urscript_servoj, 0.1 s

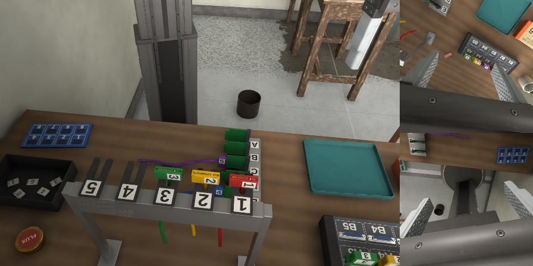R joints 136 21 -78 136 -72 48 -142, 299 -109 506, 0 0 -100, 0 -100 0, 110. L joints 128 21 -126 86 -71 37 147, 589 233 424, 0 -2 -100, 5 100 -2, 83. Torso joints 841. Camera 882 -87 660, -65 14 -74, 21 98 0
servoj([2.3680, 0.3590, -1.3585, 2.3698, -1.2608, 0.8406, -2.4765]) # right
rq_move(0) # right
servoj([2.2384, 0.3618, -2.2051, 1.5005, -1.2313, 0.6410, 2.5734]) # left
rq_move(63) # left
set_torso([0.841])

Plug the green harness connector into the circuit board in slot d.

servoj([2.3672, 0.3618, -1.3595, 2.3705, -1.2619, 0.8407, -2.4796]) # right
servoj([2.1916, 0.3554, -2.1620, 1.4897, -1.1356, 0.6520, 2.4141]) # left
rq_move(156) # left
